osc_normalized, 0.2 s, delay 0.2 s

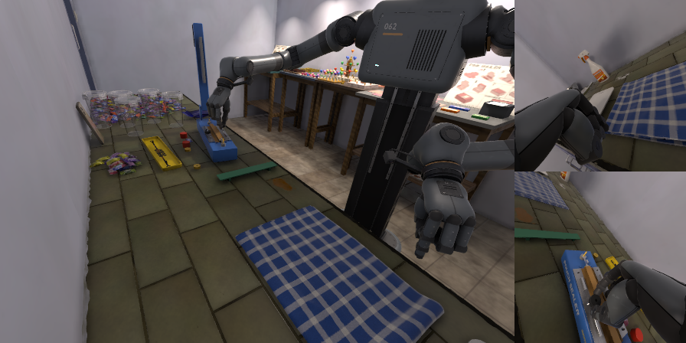R 479 -486 91, -2 0 -100, 96 27 -2, 7, tips 16 29 123, 25 61 124, 6 45 64, -14 43 56. L 600 253 71, 30 15 -94, -85 -40 -34, 0, tips 24 -44 81, 24 -47 124, 6 -44 75, -13 -41 67. Base. Camera 1031 228 395, -64 -59 -50, -69 72 4

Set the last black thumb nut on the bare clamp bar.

[-0.003, 0.005, -0.033, -0.005, 0.013, 0.000, 1.00, 0.000, 0.000, 0.000, 0.000, 0.000, 0.000, 0.000, 0.000, 0.000, 0.000, 0.000, 0.000, 0.000, 0.000, 0.000, 0.000, 0.000, 0.000, 1.00, 0.000, 0.000, 0.000, 0.000, 0.000, 0.000, 0.000, 0.000, 0.000, 0.000, 0.000, 0.000, 0.000, 0.000, 0.000]
